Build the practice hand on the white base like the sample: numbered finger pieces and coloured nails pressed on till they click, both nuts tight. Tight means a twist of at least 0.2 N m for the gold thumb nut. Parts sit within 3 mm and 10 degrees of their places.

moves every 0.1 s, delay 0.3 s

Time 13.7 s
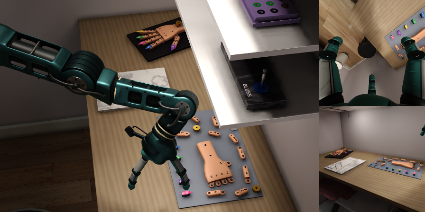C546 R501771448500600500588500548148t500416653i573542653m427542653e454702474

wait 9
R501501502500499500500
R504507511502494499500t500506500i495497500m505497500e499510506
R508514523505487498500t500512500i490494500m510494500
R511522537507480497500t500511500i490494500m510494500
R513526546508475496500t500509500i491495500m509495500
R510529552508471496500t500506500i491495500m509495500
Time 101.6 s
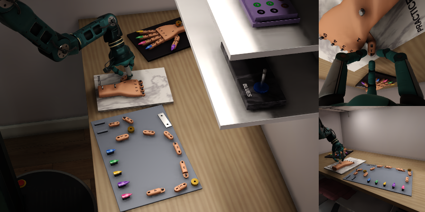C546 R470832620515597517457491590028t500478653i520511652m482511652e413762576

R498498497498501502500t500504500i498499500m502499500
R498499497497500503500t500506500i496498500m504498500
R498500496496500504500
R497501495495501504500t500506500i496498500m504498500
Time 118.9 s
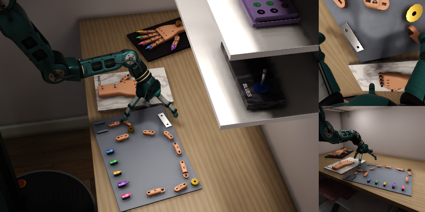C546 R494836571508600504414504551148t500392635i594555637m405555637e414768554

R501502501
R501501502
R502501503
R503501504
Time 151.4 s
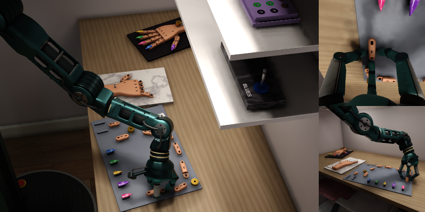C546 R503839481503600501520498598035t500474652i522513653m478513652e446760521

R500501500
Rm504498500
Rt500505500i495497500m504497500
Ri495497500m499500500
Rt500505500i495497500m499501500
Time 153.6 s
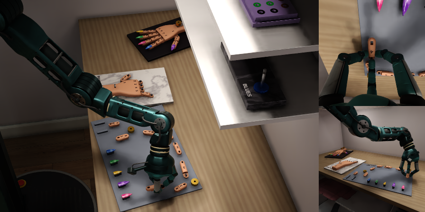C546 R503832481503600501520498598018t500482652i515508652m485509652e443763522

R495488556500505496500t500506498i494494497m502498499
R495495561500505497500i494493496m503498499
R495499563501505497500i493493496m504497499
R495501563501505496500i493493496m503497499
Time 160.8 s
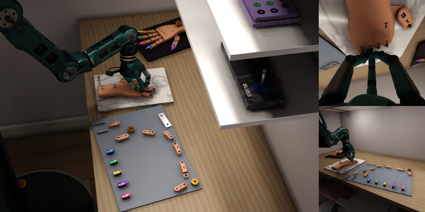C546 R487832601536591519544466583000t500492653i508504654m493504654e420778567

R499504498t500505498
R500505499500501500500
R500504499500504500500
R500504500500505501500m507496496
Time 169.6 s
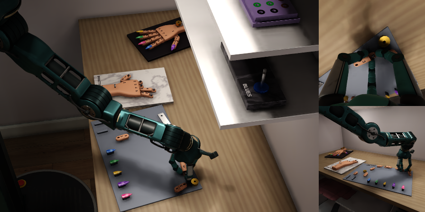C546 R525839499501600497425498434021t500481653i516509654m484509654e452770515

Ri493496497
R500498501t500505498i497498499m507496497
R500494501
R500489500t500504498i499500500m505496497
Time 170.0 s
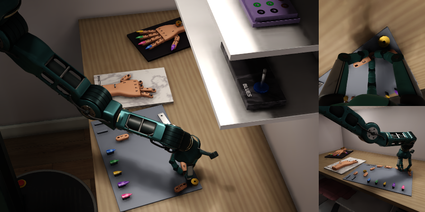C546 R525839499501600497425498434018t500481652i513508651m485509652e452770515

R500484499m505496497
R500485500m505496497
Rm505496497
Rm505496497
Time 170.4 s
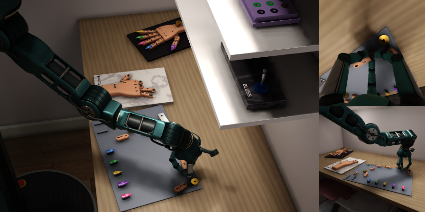C546 R525835499501600497425498434018t500481652i513508652m485509653e451771515

Rm505496497
Rm505496497
R498496504500498500500m505495498
R496488513500494500500m505495498
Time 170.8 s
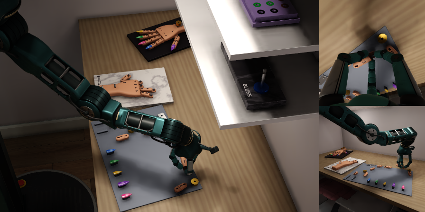C546 R525833499501600497425498434018t500481652i514508652m485509652e451771516

R493487527500489499500i499499500m505495498
R489491542501483498500m505495497
R485496552501479498500t500505498m505494497
R484498556501478498500t500506498i498498499m506494497
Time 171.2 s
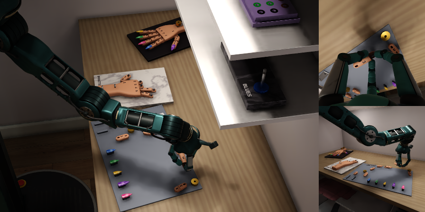C546 R524829505502600497431499427018t500481652i514508652m485509653e449775519

R484500556501478498500t500506497i497498498m506493496
R485500556501477497500m507493496
R485500557501477497500m507493496
R484501557500477497500i498498499m506493496
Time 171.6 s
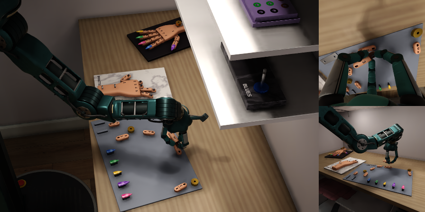C546 R517828528506600499458502409018t500482652i514508652m485509653e444784529

R484501556500477497500t500505498i499499500m505494497
R485500556500478497500i500499500m504494497
R485500557499478497500t500504499m504495497
R484500557499477497500m505495497
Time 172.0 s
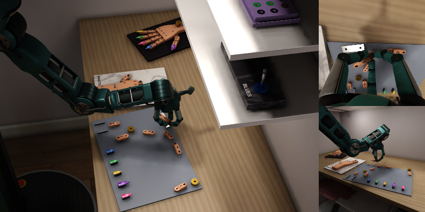C546 R511828553512599502492503400018t500482652i514508652m485509653e440789540

R484500556499477496500t500505498m505495497
R485500556499478496500m505495498
R484500556498478496500m505495498
R485501555498478496500m505495497
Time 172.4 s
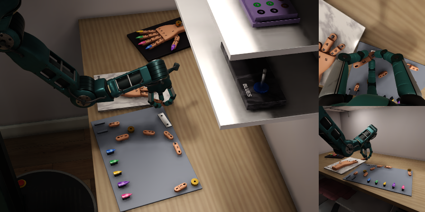C546 R505828578516599504526500404018t500481652i514508652m485509652e437790550

R487503549498481497500m505494497
R490507538499485497500m505494497
R493509523500491498500m505495497
R497509509500496499500m505495497
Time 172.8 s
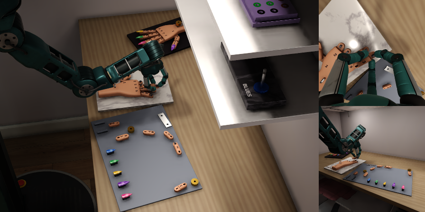C546 R499828600520598506553495415018t500482652i514508652m485509653e437789559

R500506502m505495497
R500503500m505495497
Rm505495497
Rm505495497
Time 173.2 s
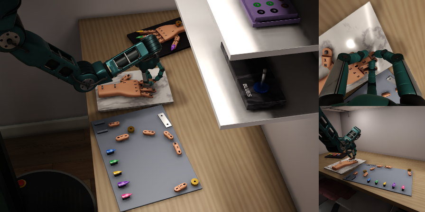C546 R497832608522597507562492422018t500482652i514508652m485509653e436788565

Rm505495497
R500500499m505495497
Rm505495497
Rm505495497
Rm505495497
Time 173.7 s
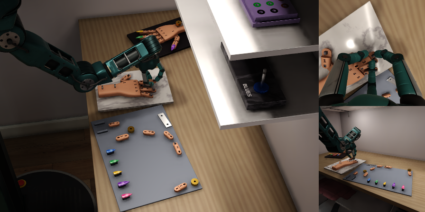C546 R497832608521597507562492422018t500482652i514508652m485509653e436788565

Rm505495497
R500499501500499499500m505495497
R499499501500498497500m505495497
R498499500500498497500m505495497
R499498500500498497500m505495497
R499498500500499497500m505495497
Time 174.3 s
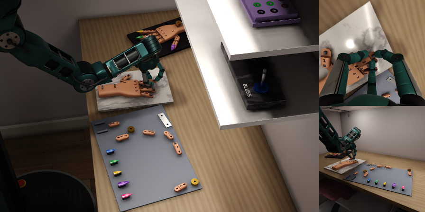C546 R497832609523597508563491423018t500482652i514508652m485509653e436789565

R499500500500499498500m505495497
R500502500m505495497
R500503500m505495497
R500503500m505495497
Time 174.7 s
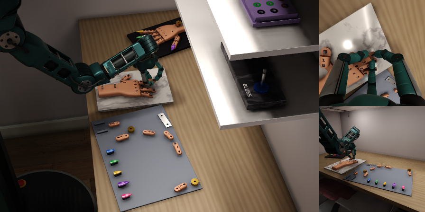C546 R497832609527596508564489424018t500482652i514508652m485509653e434790564

R500504500m505495497
R500504500m505495497
R500504500m505495497
R500504500m505495497
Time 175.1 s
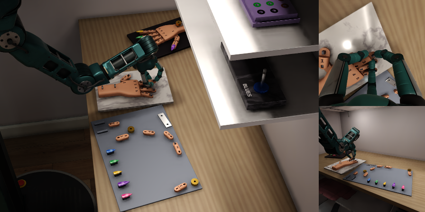C546 R497833609527596508564488424018t500482652i514508652m485509653e434790564

R500503500m505495497
Rm505495497
Rt500504498m504495497
Rm504495497
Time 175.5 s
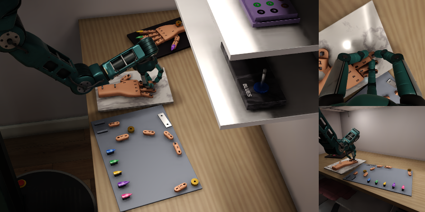C546 R497834609527596508564488424018t500481652i514508652m485509652e433790564

Rt500505498m504495498
Rm504495498
Rm504495498
Rt500502499i500499500m502497499
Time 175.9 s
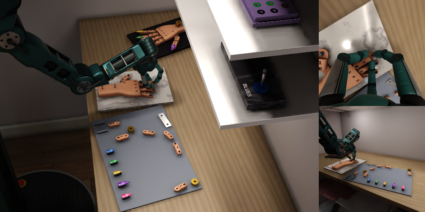C546 R497835609527596508564488424018t500481652i514508652m485509652e433790564

Rt500499500m500500499
Ri501501500m499500500
Rt500499500i502501500m498501500
Rt500499500i502501500m498501500
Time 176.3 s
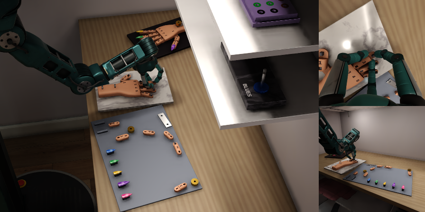C546 R497835609527596508564488424019t500480652i514508652m485509652e433790564

Ri502501500
Rm497501501
Rt500500499
R500498500m497502501
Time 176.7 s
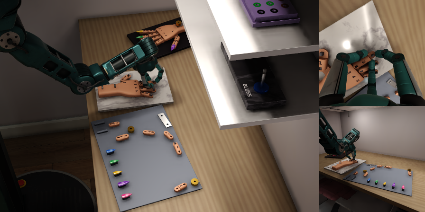C546 R497835609527596508564488424022t500478653i516509652m485509651e433790564

R500495499m496502501
R500492500
R500490500i502501500
R499492500500500501500t500500501
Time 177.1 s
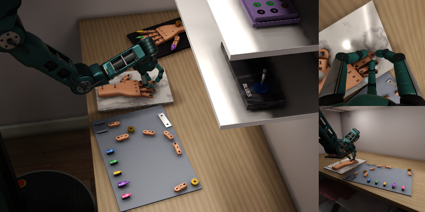C546 R497834609527596508564488424024t500478652i517510652m482510652e434790564

R496496499499500503500
R494499499498500504500t500503501i497498501m504498500
R492500499498500506500t500505500
R490500498498501507500t500505500i496498500m504497500
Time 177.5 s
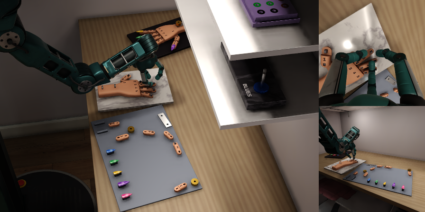C546 R496831608525597508565489424027t500478652i518510652m481511652e434790564

R488500498497501508500t500505500i495497500m505497500
R488501498497500509500t500505500i495497500
R489501498497500508500t500505500i495497500m505497500
R491502498498500507500t500505500i495497500m505497500
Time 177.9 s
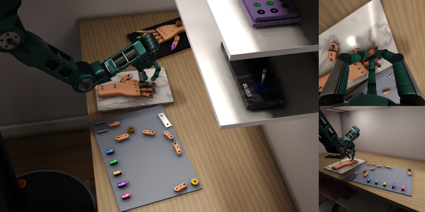C546 R491831607515599504565493424017t500484653i514508653m485509653e435788565

R493503499498500505500t500505500i495497500m505497500
R496503499499500503500t500505500i495497500m505497500
Rt500505500i495497500m505497500
Rt500503499i495497498m504498498
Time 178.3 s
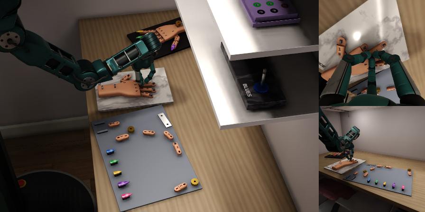C546 R487832607505600501565497424004t500490653i508505653m491505653e437787566

R500500500t500505497i493496495m507496496
Rt500506497i492496495m507496496
Ri493496496
hold
R500502500
R500504500
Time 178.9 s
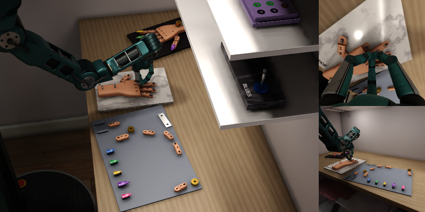C546 R486832607504600501565498424000t500492653i507504653m493504653e437787566

R500505500
R499504500500503500500
R499504500500508501500
R500504500500508501500
hold
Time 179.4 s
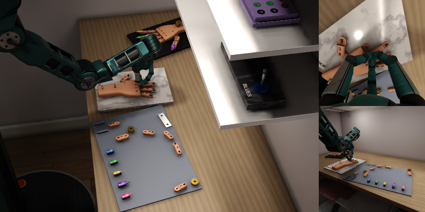C546 R486833607504600501565498424000t500493653i507504653m493504653e436788566

hold
hold
R499506499499499500500
R498509499499497500500
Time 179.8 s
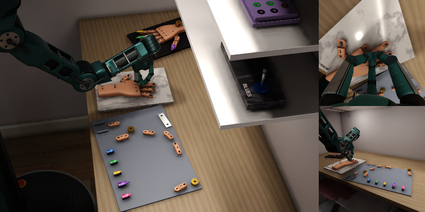C546 R486833607504600501559498419000t500493653i506504653m493504653e436788565

R498512499
R498515498
R497516498
R497518498
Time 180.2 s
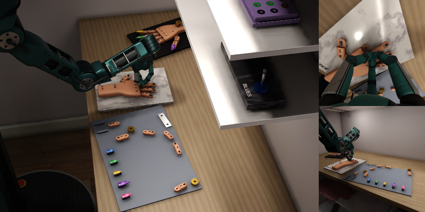C546 R486833607505600501561498421000t500493653i506504653m493504653e436788566

R497520498
hold
hold
R502501501t500508497i489494495m509495495
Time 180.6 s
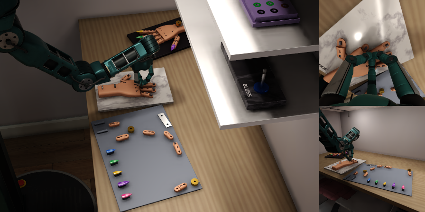C546 R486833607506600501561498421000t500493653i507504653m493504653e436788565

R500500500499500501500m510494495
R500497500505499493500t500503497i495497496m505497496
R496492497509498486500t500493499i505503498m496503499
R496487490509490480500t500487499i511506499m489506499
